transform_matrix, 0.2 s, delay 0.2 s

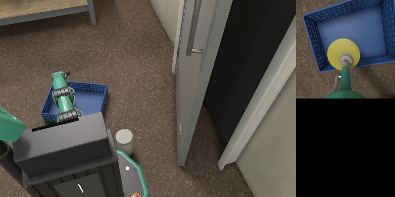R 704 61 196, 17 2 -99, -51 -86 -10, 40. Camera -517 -104 1684, 57 -19 -80, -30 -95 2
matrix: 0.844 -0.508 0.170 0.704 -0.518 -0.855 0.018 0.061 0.136 -0.103 -0.985 0.196; gripper: 0.040

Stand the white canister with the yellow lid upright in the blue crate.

matrix: 0.837 -0.519 0.171 0.683 -0.529 -0.849 0.015 0.051 0.138 -0.103 -0.985 0.253
